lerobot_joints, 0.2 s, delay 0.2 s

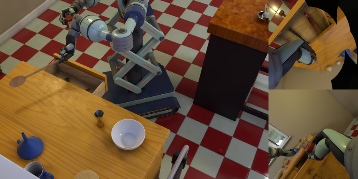R joints 7 39 -33 130 -131 16 -104, 425 -12 929, 0 100 -1, 100 0 5, 36, tips 15 21 124, 21 72 125, 3 72 125, -12 72 122. L joints 116 66 -119 133 -138 94 107, 514 398 1008, 78 62 0, 0 0 100, 0, tips 20 -48 122, 23 -67 128, 4 -55 124, -10 -43 56. Torso joints 325. Camera 441 1560 2081, -17 -62 -77, -96 27 0
{"right_j1.pos": 7.0, "right_j2.pos": 38.8, "right_j3.pos": -33.4, "right_j4.pos": 129.7, "right_j5.pos": -130.7, "right_j6.pos": 16.3, "right_j7.pos": -103.9, "right_grip.pos": 38, "right_thumb_x.pos": 14.8, "right_thumb_y.pos": 20.8, "right_thumb_z.pos": 124.2, "right_index_x.pos": 20.7, "right_index_y.pos": 71.9, "right_index_z.pos": 124.9, "right_middle_x.pos": 3.5, "right_middle_y.pos": 71.7, "right_middle_z.pos": 125.4, "right_ring_x.pos": -12.5, "right_ring_y.pos": 71.6, "right_ring_z.pos": 121.7, "left_j1.pos": 116.1, "left_j2.pos": 65.8, "left_j3.pos": -118.9, "left_j4.pos": 133.4, "left_j5.pos": -137.5, "left_j6.pos": 93.6, "left_j7.pos": 106.9, "left_grip.pos": 0, "left_thumb_x.pos": 19.9, "left_thumb_y.pos": -47.6, "left_thumb_z.pos": 121.8, "left_index_x.pos": 22.7, "left_index_y.pos": -67.1, "left_index_z.pos": 128.4, "left_middle_x.pos": 4.0, "left_middle_y.pos": -55.3, "left_middle_z.pos": 124.5, "left_ring_x.pos": -10.1, "left_ring_y.pos": -43.3, "left_ring_z.pos": 55.5, "t1.pos": 324.8}

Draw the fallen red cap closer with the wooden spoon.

{"right_j1.pos": 6.9, "right_j2.pos": 38.9, "right_j3.pos": -33.5, "right_j4.pos": 129.7, "right_j5.pos": -130.7, "right_j6.pos": 16.1, "right_j7.pos": -103.9, "right_grip.pos": 22, "right_thumb_x.pos": 14.6, "right_thumb_y.pos": 43.7, "right_thumb_z.pos": 118.2, "right_index_x.pos": 20.6, "right_index_y.pos": 61.1, "right_index_z.pos": 122.4, "right_middle_x.pos": 3.9, "right_middle_y.pos": 64.0, "right_middle_z.pos": 123.0, "right_ring_x.pos": -12.1, "right_ring_y.pos": 67.8, "right_ring_z.pos": 120.6, "left_j1.pos": 118.5, "left_j2.pos": 59.8, "left_j3.pos": -113.3, "left_j4.pos": 135.6, "left_j5.pos": -121.9, "left_j6.pos": 106.9, "left_j7.pos": 117.4, "left_grip.pos": 0, "left_thumb_x.pos": 22.5, "left_thumb_y.pos": -58.7, "left_thumb_z.pos": 116.4, "left_index_x.pos": 21.1, "left_index_y.pos": -54.5, "left_index_z.pos": 125.8, "left_middle_x.pos": 4.1, "left_middle_y.pos": -54.9, "left_middle_z.pos": 124.3, "left_ring_x.pos": -10.1, "left_ring_y.pos": -42.9, "left_ring_z.pos": 55.9, "t1.pos": 325.9}
